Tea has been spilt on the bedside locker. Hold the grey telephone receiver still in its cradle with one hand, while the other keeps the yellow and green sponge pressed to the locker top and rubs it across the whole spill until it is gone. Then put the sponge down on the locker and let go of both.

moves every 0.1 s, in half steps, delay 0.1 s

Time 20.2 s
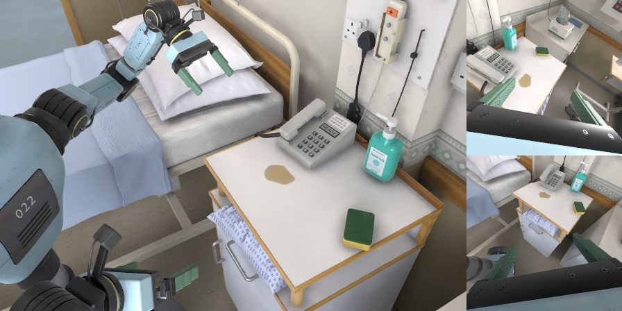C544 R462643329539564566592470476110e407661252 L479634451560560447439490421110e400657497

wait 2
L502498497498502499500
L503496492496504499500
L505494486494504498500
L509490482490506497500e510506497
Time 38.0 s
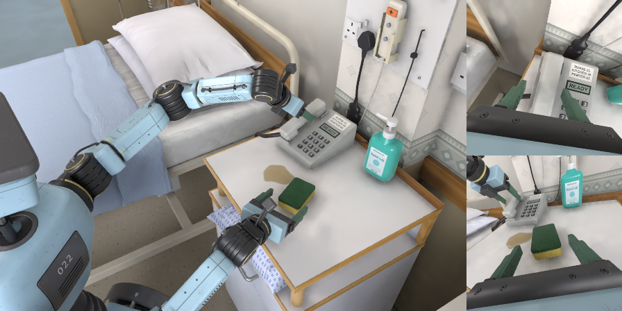C544 R523694407558526577580501440092e434698318 L540684481552575541562500421070e442665481

R507508508e499494514 L506518505
hold
R501500498
R501500498500500500485 L500498500500500500464
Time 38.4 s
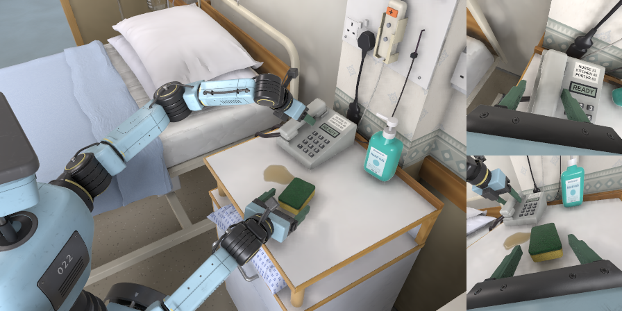C544 R524696409558526577580501440092e434696321 L541687482552575541562500421070e443666481

R500500500
L500500500
hold
hold
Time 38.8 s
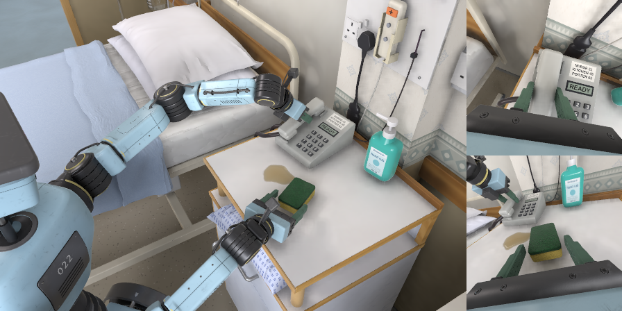C544 R524696408558526577580501440077e434696321 L541687482553574541561500421040e443666481

hold
hold
hold
R500506503
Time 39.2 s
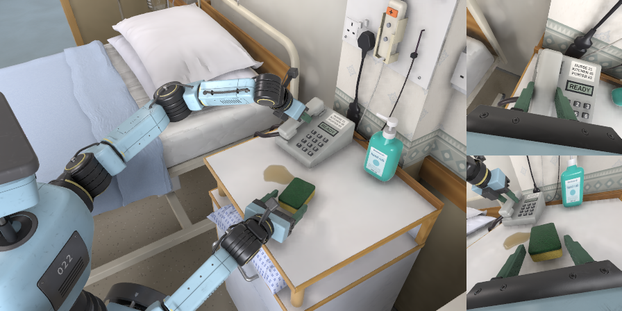C544 R524696408558526577580501440077e434696321 L541687482553575541562500421040e443666481

R501510506498500499466
Re502494501
R502502501
hold
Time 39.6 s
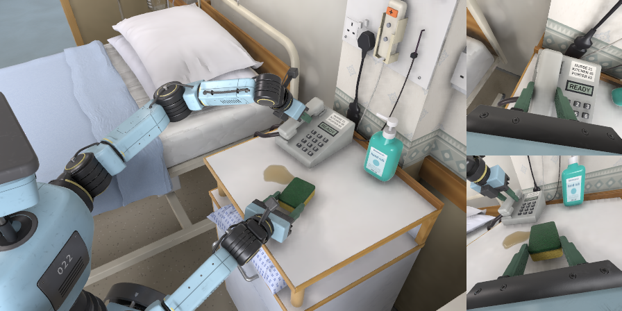C544 R524697409558526577580500440055e434696322 L541687482552575541562500421040e443666481

hold
hold
hold
R500504500496502502500
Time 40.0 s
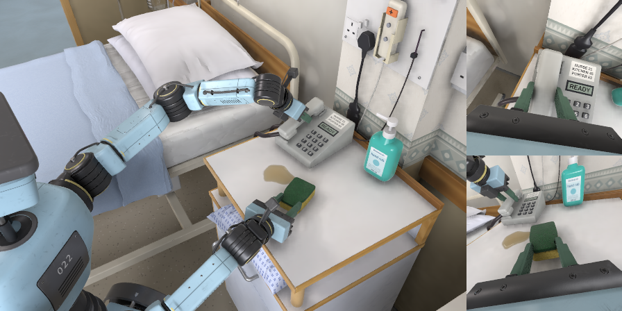C544 R524697409558526577580500440044e434696322 L541687482552575541562500421040e443666481

R500506500494502505500
hold
hold
Re502494497
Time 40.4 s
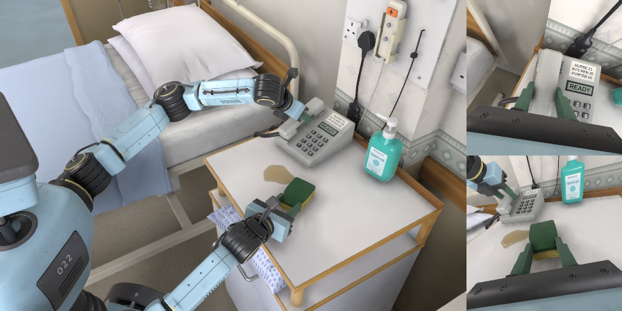C544 R524698409558529576580500439044e434694322 L541687482553575541562500421040e443666481

Re504484491
Re506478489
Re506478492
Re503480492
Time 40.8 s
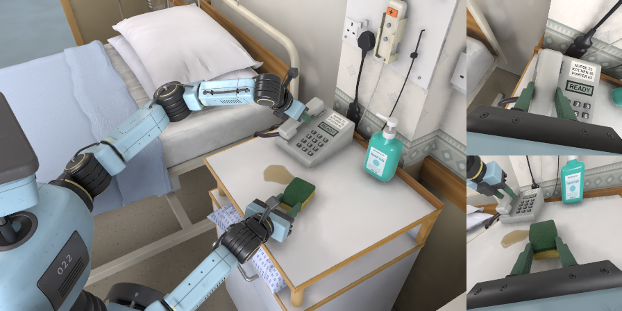C544 R524698409558529576580500439044e435690320 L541687482553575541562500421040e443666481

R502504501
R500504503e502490501 L500502500
R496504512499498502500
R491502528
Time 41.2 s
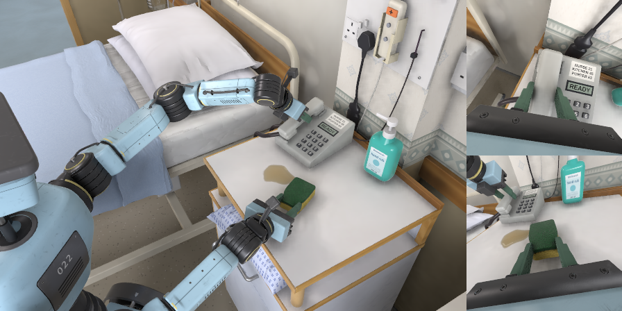C544 R524698410558529576580500440044e435688320 L541687482552575541562500421040e443666481

R484502541
R473500545500498500500e501472516
R467502540e503454502
R464504538e500462500
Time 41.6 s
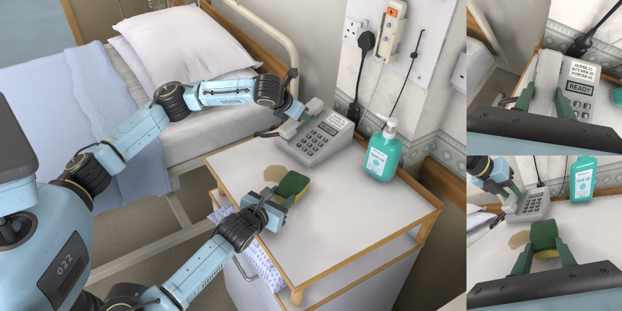C544 R520698417557529577580500440044e435685323 L541687482552574541562500421040e443666481

R461504535499500502500e502480501
R458504536e502494501
R456502534499498502500e500500500
R455502533
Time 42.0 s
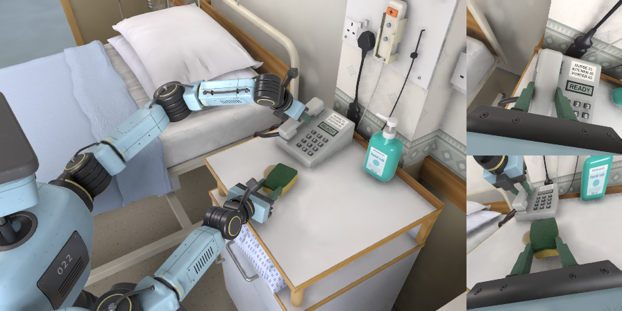C544 R511698425557529577580500440044e435679323 L541687482552574541562500421040e443666481

R458502528
R465502523
R480502513
R507502498
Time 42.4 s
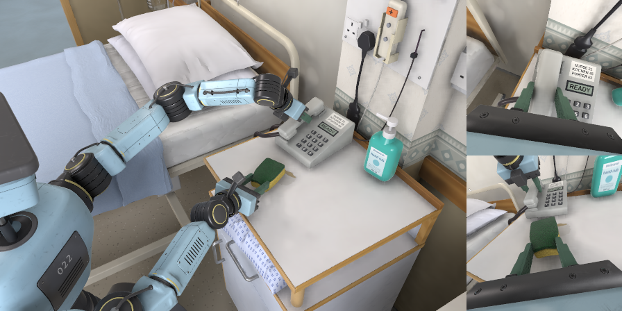C544 R504698430557530577580500440044e435682323 L541687482552574541562500421040e443666481

R528502483
R539500475
R545500467
R545500467
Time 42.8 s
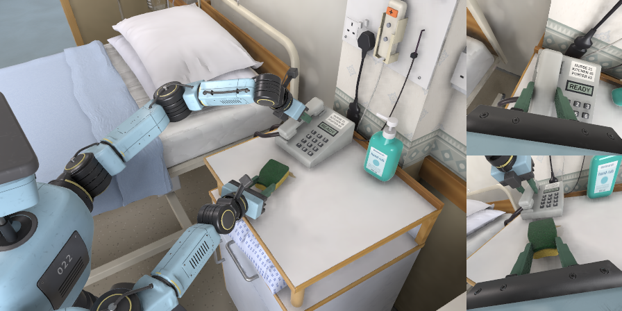C544 R510698426556530577581500441044e435680323 L541687482552574541562500421040e443666481

R544500466
R542502464
R542502462498502499500e498512499
R539502462e498498499
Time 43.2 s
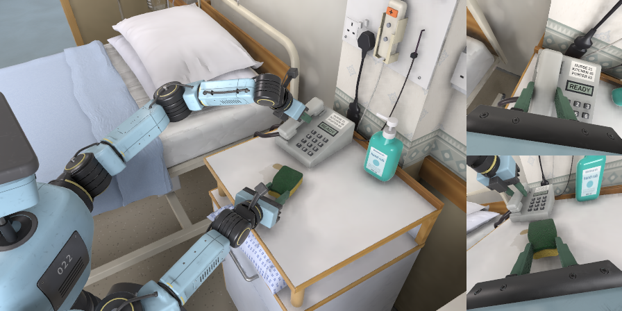C544 R520698418556530577581500441044e435682323 L541687482552574541562500421040e443666481

R536502462e498492499
R529502469e500496503
R520502477
R511502488
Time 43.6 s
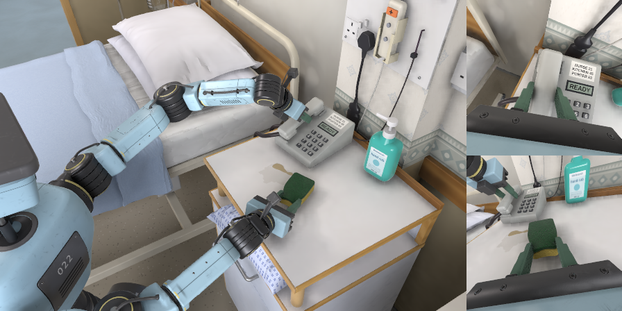C544 R525698412557530577581500441044e435682323 L541687482552574541562500421040e443666481

hold
R501502498
hold
hold
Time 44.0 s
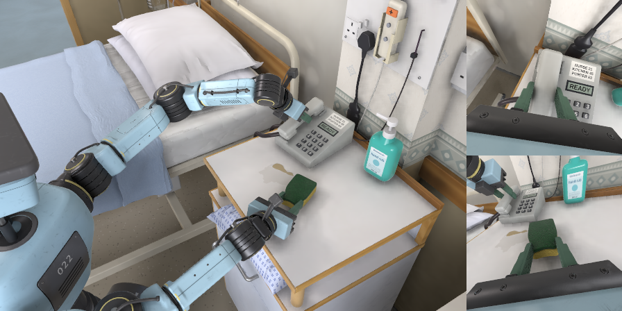C544 R525698411557530577580500441044e435682323 L541687482552574541562500421040e443666481

R492502514503502500500
R481502528504502498500e500502503
R473502535504500498500e498508499
R469502537504500498500e499508502 Le500502500
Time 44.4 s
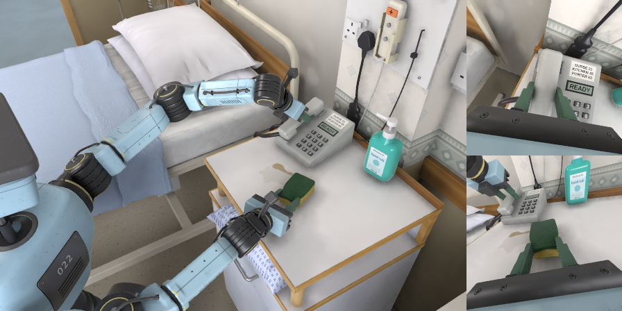C544 R522698416558527577580500440044e435682323 L541687482552574541562500421040e443667481

R472502534e499508504
R473502529501498498500e499512502
R473502525e500510500
R475502523e498506499
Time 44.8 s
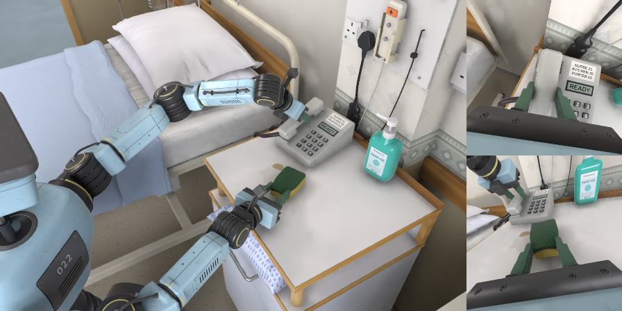C544 R517698421559525577580500439044e435684323 L541687482552574541562500421040e443667481

R472500524e500502500
R472502524e498498499
R473502522e498494499
R471502521e502494501
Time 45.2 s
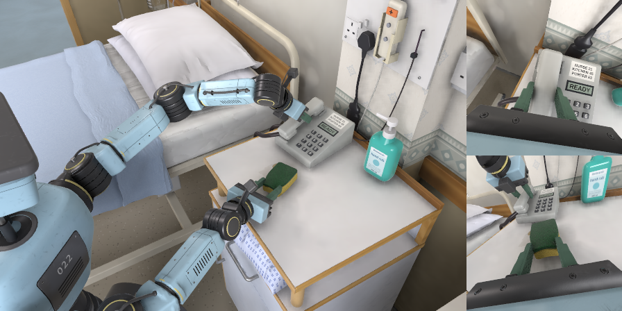C544 R512698425559525577580500439044e435684323 L541687482552574541562500421040e443666481

R471502521500498503500
R473502519
R471502518e500508500
R474500518e499508502
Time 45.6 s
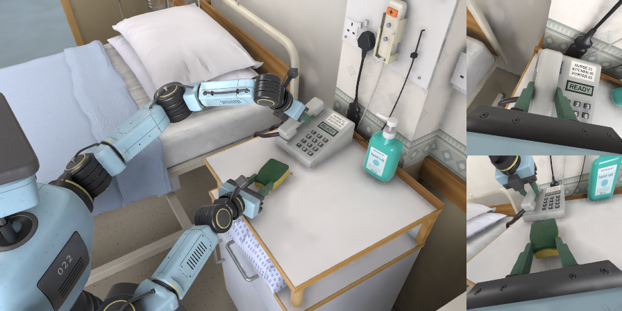C544 R507698429558525577580500440044e435684323 L541687482552574541562500421040e443667481

R490500507e500502503
R507502498e500488500
R518502489e500484497
R524500485500500500500
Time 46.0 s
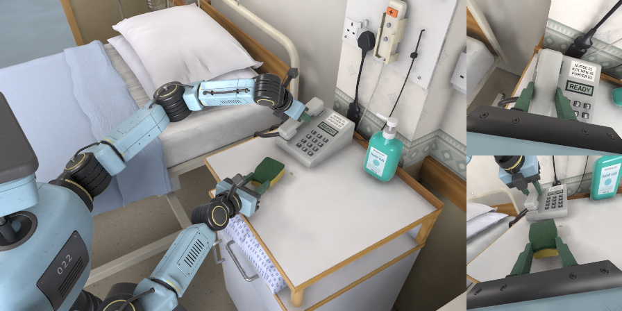C544 R506698429558525578580501440044e435683323 L541687482552574541562500421040e443666481

R526502482
R526502482e500502500
R527500481e500512500
R529502479e498514499
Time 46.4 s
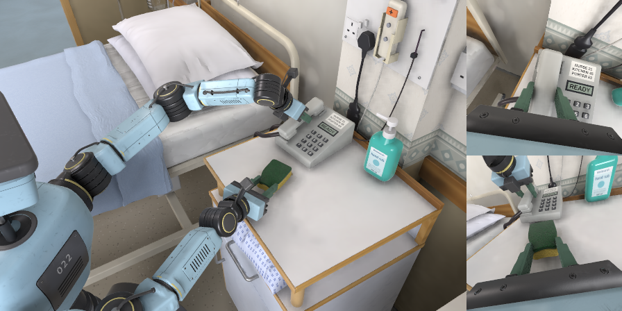C544 R512698426558525578580501440044e435683323 L541687482552574541562500421040e443666481

R530502477e498506499
R531502476e499506502
R533502473e497508500
R531502469497502500500e500502497
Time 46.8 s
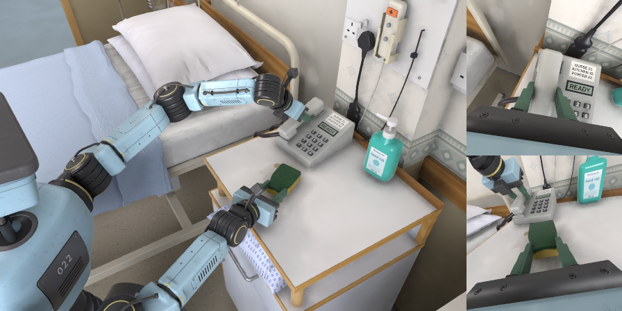C544 R517698421558525578580501440044e435684323 L541687482552574541562500421040e443667481

R533502463496502502500e500504497
R533502460496500502500
R525502464496500502500
R517502471
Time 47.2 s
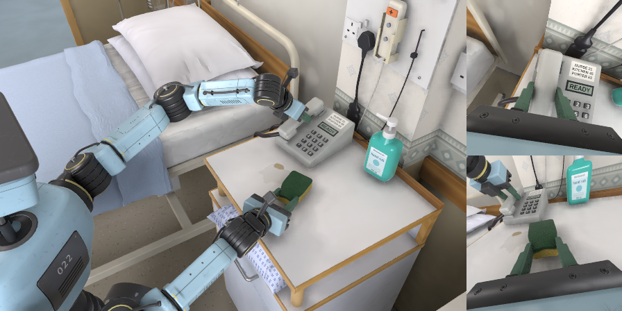C544 R524698413558527577580500440044e435686323 L541687482552574541562500421040e443666481

R511502483
R505502494
R503502500499500502500
hold
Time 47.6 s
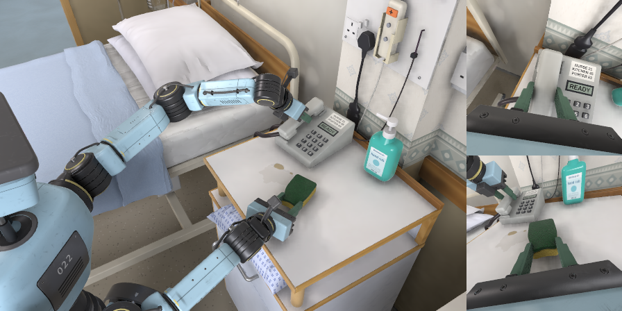C544 R525698410557528577580500440044e435686322 L541687482552574541562500421040e443666481

hold
R499500502500506500500
R495502504500510500500
R491502506497512500500
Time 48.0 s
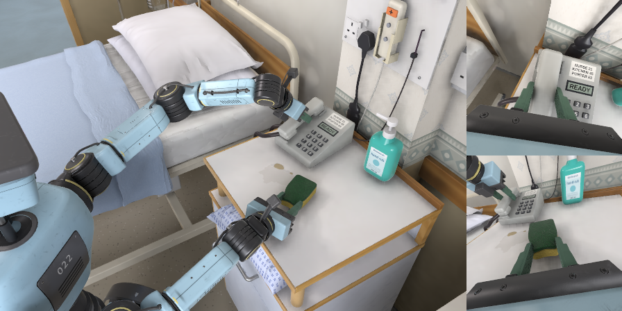C544 R525698411560528575578500438044e435685321 L541687482552574541562500421040e443666481

R487502507499512502500e501456488
R486504509499512502500
R486506509500514503500e498476499
R483506512500512503500e500496500
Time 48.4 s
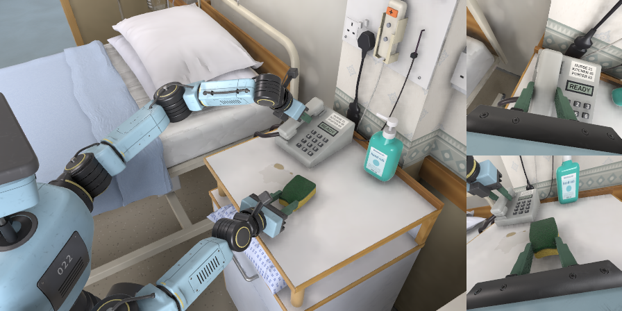C544 R523698412567529569572499430044e436677319 L541687482552574541562500421040e443667481

R484502511502512501500e503520500
R486502509502514501500
R486500509500514500500
R487500510499514502500
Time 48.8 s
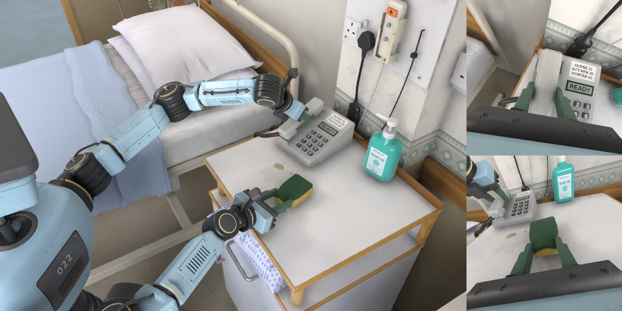C544 R519698414574528561563499423044e436681319 L541687482552574541562500421040e443666481

R488500509500514503500
R488502509502512501500
R491502506502508501533
hold
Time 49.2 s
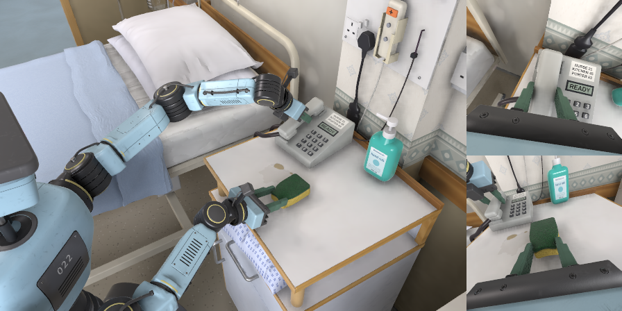C544 R517698415579528554557499418044e436683321 L541687482552574541562500421040e443666481

hold
hold
hold
hold
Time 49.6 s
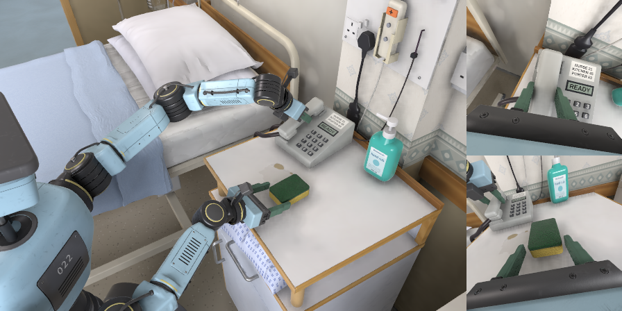C544 R517698415579528554556500417077e435683321 L541687482552574541562500421040e443666481

R500496500
R498484499
R498472496500500500489
R499476494501494498500
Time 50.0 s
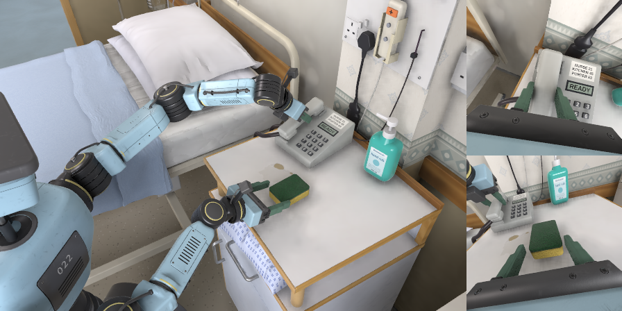C544 R517695415579528554556500417071e436681320 L541687482552574541562500421040e443666481

R499488494502486497474
R503496492506478495500
R504498491508474493474
R506498489508472493500
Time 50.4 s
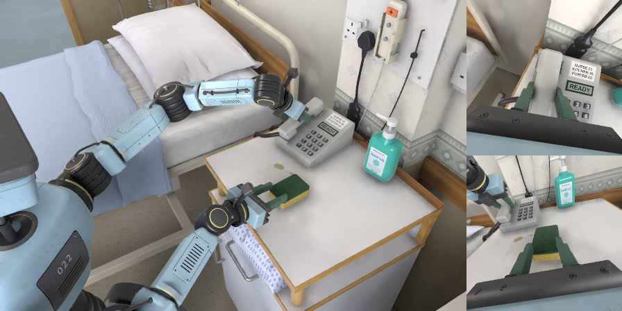C544 R517693413571523566568501427031e436681315 L541687482552574541562500421040e443666481

R504498491505472494482
R503498490505476494500
R503496490505482496500
R502498494504490498500
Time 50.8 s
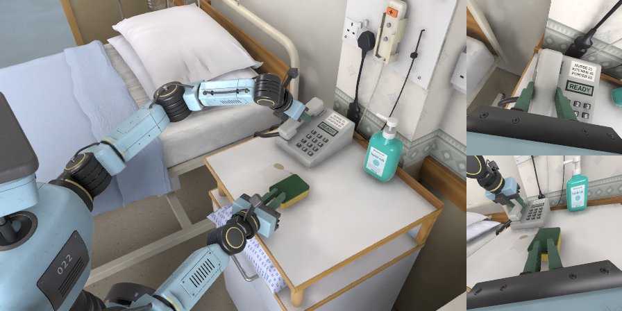C544 R518692411559517579580500440013e436673312 L541687482552574541562500421040e443666481

R500500500
hold
hold
R502506507
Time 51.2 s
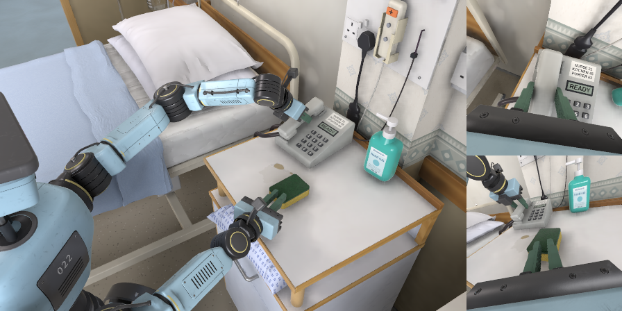C544 R518692411558516580581500441013e436673312 L541687482552574541562500421040e443666481

R504512511
R503512510
R502510501
R500508500
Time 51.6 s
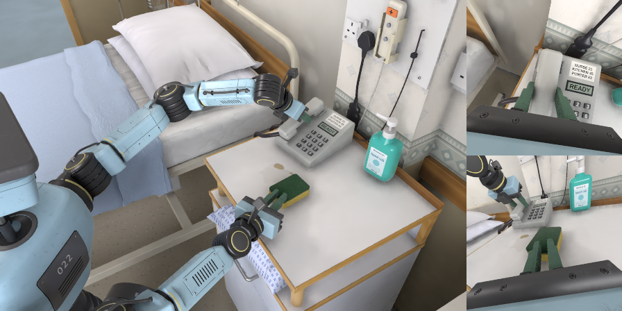C544 R518694413558516580581500441013e436674314 L541687482552574541562500421040e443666481

hold
hold
hold
R504504505499500502500
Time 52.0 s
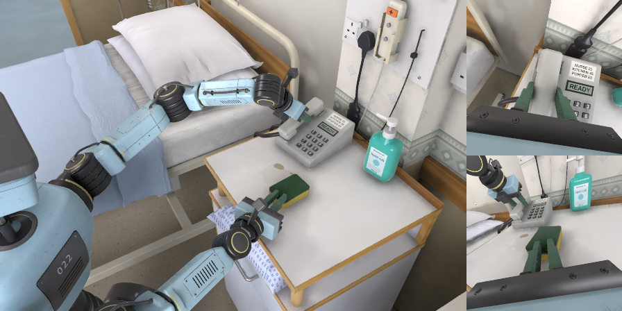C544 R518694413558516580581500441013e436674314 L541687482552574541562500421040e443666481

R507504510
R504502518
R500502523
R497504523
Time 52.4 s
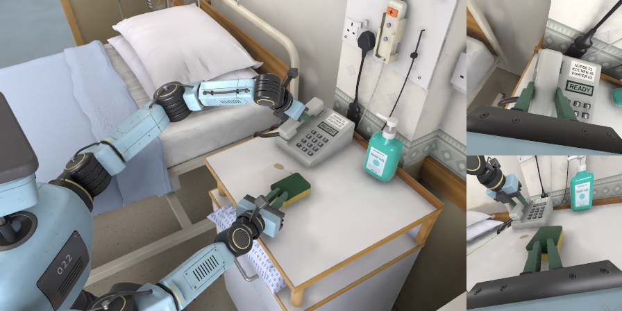C544 R519695416558517580581500441013e436673319 L541687482552574541562500421040e443666481

R495504524
R490502523
R489502522
R487504520
